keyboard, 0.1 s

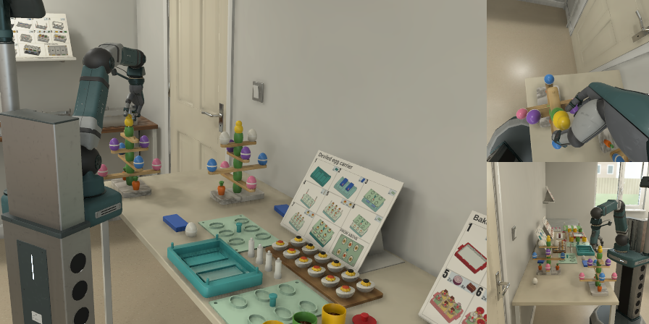R -450 436 2178, -23 80 -56, 30 60 74, 29, tips 15 16 124, 15 77 125, 7 43 74. Base. Camera 745, 1 27 96, 100 -3 0

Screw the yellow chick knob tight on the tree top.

> a1 s1 q12
